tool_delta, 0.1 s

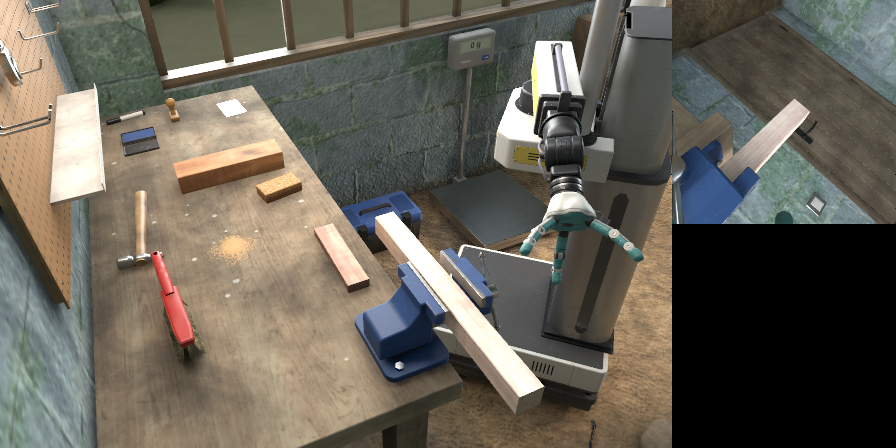R 388 692 727, -13 49 -86, -6 -87 -48, 142, tips 0 -107 128, 93 54 131, -93 54 130. Camera 1688, -4 61 79, 100 7 0

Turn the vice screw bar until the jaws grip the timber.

R500499501500500500500t500499499i502501498m498501498
